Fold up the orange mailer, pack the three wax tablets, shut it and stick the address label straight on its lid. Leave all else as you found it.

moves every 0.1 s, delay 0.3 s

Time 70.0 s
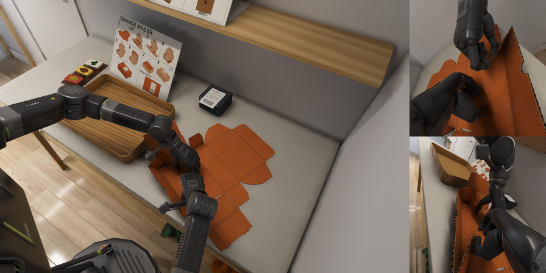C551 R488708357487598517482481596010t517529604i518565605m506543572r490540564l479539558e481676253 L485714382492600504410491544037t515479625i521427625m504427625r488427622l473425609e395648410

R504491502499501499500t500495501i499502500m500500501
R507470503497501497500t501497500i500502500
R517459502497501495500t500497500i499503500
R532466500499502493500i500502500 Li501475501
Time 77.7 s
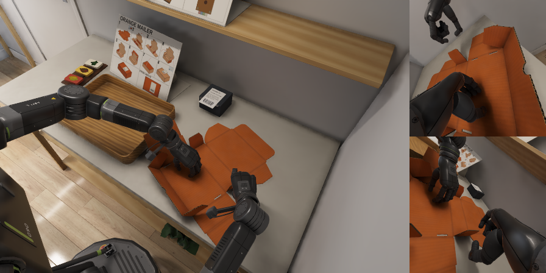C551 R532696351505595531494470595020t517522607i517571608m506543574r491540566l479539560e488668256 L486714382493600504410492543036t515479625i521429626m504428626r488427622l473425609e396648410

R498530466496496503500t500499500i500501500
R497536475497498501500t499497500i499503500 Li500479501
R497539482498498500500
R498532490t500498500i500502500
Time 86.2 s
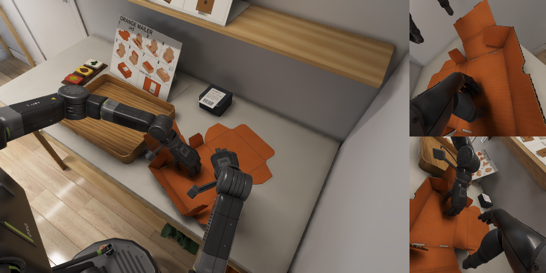C551 R518677357514597518476486596096t515488623i521605624m504606625r488607621l472603603e494659259 L486714382493600504410492543036t515479625i521427625m504427625r488427622l473425609e396648410

R514502504499496496500t500503500i500501499m500498500r500498500l500501499
R514502504498496495500t500503500i500500499m500496500r500497500l500498501
R512503504498497495500t500503500i500496500r500494500
R511502504499497495500t499503500i500494500m500495500l500495503
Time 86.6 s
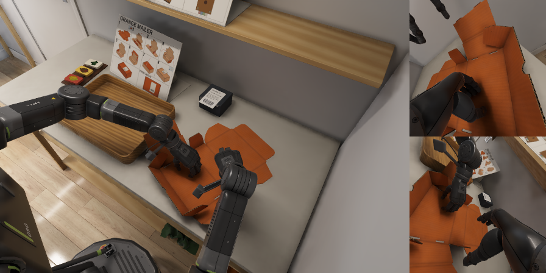C551 R523677358518597517471488595093t515494625i521600626m504603625r488602621l472601604e495657261 L486714382493600504410492543036t515479625i521427625m504427625r488427622l473425609e395648410

R511503504499496496500t500507501i500496501m500498500r500495500l500494503
R510503504499496496500t499500500i501500500r500498500l500501500
R509504503499496495500t500503500i500496500m500495500r500495500l500499500
R507504503499496495500i500497499l501496502
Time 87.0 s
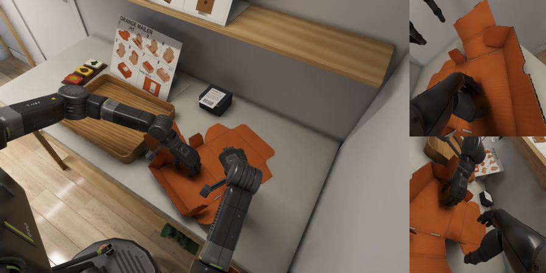C551 R528678360524596517465493593084t515498625i521596626m504597625r488596621l472598606e496655264 L486714382493600503410492543036t515479625i521427625m504427625r488427622l473425609e395648410

R506504503499497495500t500507499i500497499m500495500r500494500l500495502
R505504503499497496500t500502499i500496500m500495500l500495502 Lm501500500
R504504502499496496500t500503499i500494500m500495500r500495500l500496501
R503505502500497496500t500505500i500494500m500495500l500495501
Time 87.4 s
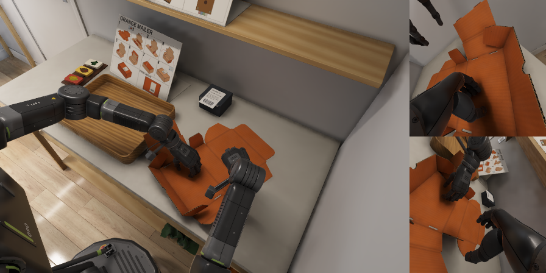C551 R531679361530594517459497591076t515501625i521592625m504593625r488591621l473593608e496654266 L486714382493600503410492543036t515479625i521427625m504428625r488427622l473425609e395648410

R502507502501498497500t500506500i500495500m500495500r500495500l500495500
R502509502501498498500t500506500i500495500m500495500l500496500 Lm499500500
R502511502501497498500t500505500i500494500m500495500r500495500l500496500
R501512503501497497500t500505500i500495500m500495500l500497500
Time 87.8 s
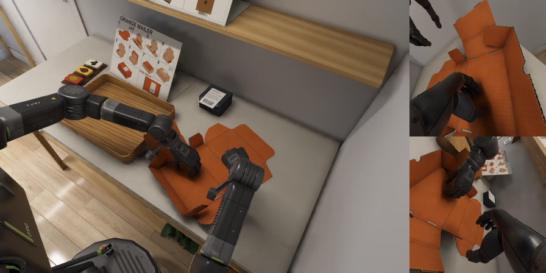C551 R532681362535592518455500590065t515507624i521586625m504587625r488585621l473587609e496654267 L486714382493600503410492543036t515479625i521427625m505428625r488427622l473425609e395648410

R500513503501498497500t500505500i500495500m500495500r500495500l500495500
R500514502501498498500t500504500i500496500m500495500
R501515502501498498500t500504500i500495500m500495500r500495500l500496500
R501515502501497498500t500504500i500495500m500495500r500496500l500496500
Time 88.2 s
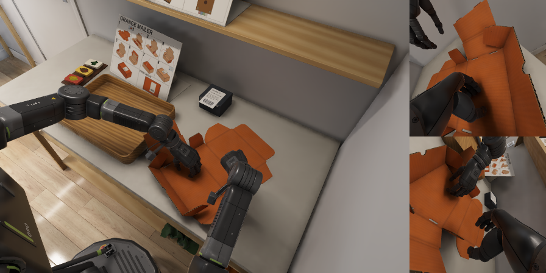C551 R532685363538590521452500588052t515513624i521580625m504581625r488580621l473582609e495656266 L486714382493600503410492543036t515479625i521427625m504428625r488427622l473425609e395648410

R500515502501498498500t500504500i500495500m500495500r500496500l500496500
R501514501501499499500t500504500i500496500m500495500r500496500l500496500
R501515501t500503500i500496500m500495500r499496500l500495500
R502515501t500504500i500496500m500496500r499496500
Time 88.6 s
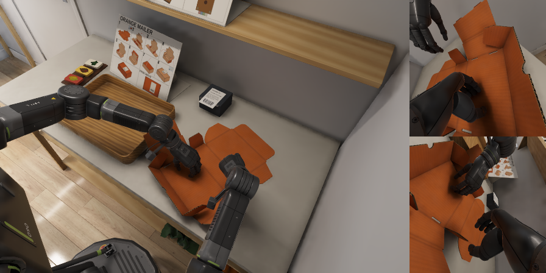C551 R531691363540589523449500586041t515518624i521574625m504574625r488575621l472576609e493659266 L486714382493600503410492543036t515479625i521427625m504428625r488427622l473425609e395648410

R501517500i500496500m500495500r500496500l500495500
R502516501t500504500i500496500r500496500l500496500
R501517501t500504500i500496500m500495500r500496500l500495500
R501517501t500504500i500496500r500496500l500496500
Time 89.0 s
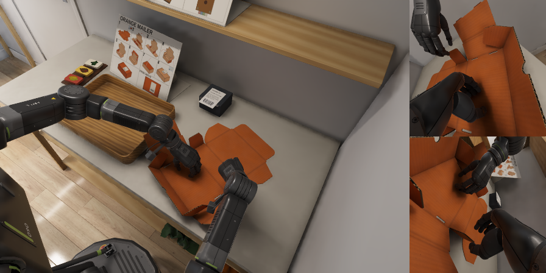C551 R531697363540588524449500586031t515522624i521569625m504568625r487570621l472571609e492661266 L486714382493600503410492543036t515479625i521427625m504428625r488427622l473425609e395648410

R501516500t500504500i500497500r500496500
Rt500504500
R502503500t500504500
Rt500507498i500496499m500497499r500494500l500494500
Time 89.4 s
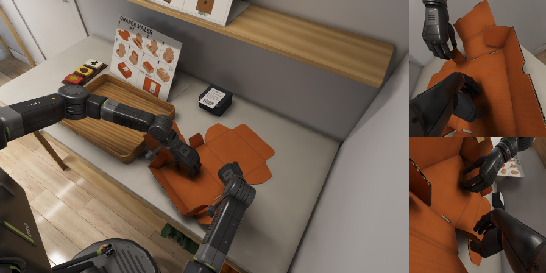C551 R531703363540588524449500586022t515527624i521564625m504563625r487565621l472565609e490664266 L486714382493600503410492543036t515479625i521427625m504428625r488427622l473425609e395648410

Rt499500500i500499500m500499500r500499500l500498500
Rt500503500i500496500m500496500r500496500l501494500
Rt500501501m500496501r500496500l501494500
Rt500503500i500496500m500496500
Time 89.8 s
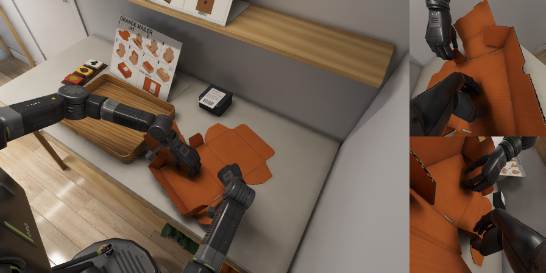C551 R531705363540588524449500586013t515533623i521561625m504561625r487560621l472562609e490664266 L486714382493600503410492543036t515479625i521427625m504428625r488427622l473425609e395648410

Rt500504500i500496500m500495500r500495500l500495500 Li500478501
Rt500504500i500496500m500495500r500495500
Ri500496500m500495500
Rt500504500i500495500m500496500r500497500
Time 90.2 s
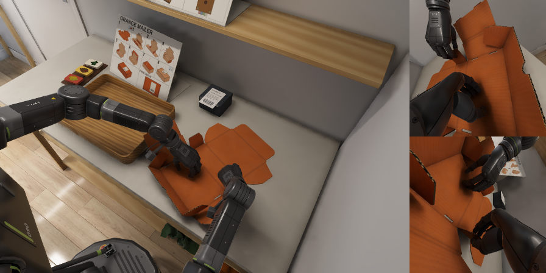C551 R531705363540588524449500586008t515534624i521557625m504557625r487556621l473556609e490664266 L486714382493600503410492543036t515479625i521427625m504428625r488427622l473425609e395648410

Rt500506498i500498499m500498499r500496500l500497500
Rt502520492i500492496m500496497
Rt504532484i499486492m500492495r501495498
Rt505534482i499484492m500491495r502494497
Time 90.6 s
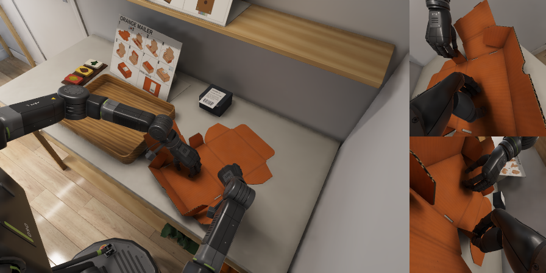C551 R531705363540588524449500586001t515537625i521553626m504553626r487551622l472553610e490664266 L486714382493600503410492543036t515479625i521428626m504428625r488427622l473425609e395648410

R495498499m501490495r502493497 Li500478500
R488495496499500502500i500484493r501494497
R482494493498499505500
R478497491498498507500i501486493
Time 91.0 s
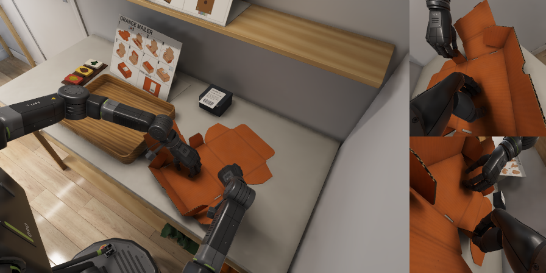C551 R531705363540588524448500586000t515539624i518552624m504552625r487551622l472550610e490664266 L486714382493600503410492543036t515479625i521428626m504428625r488427622l473425609e395648410

R476501489498497509500t505535481i498488494m499493496r501496498 Li499477501
R477506489497496509500
R478512489497496509500 Li498476501m500499501
R480517489498497508500t509534482i497487493m501493497
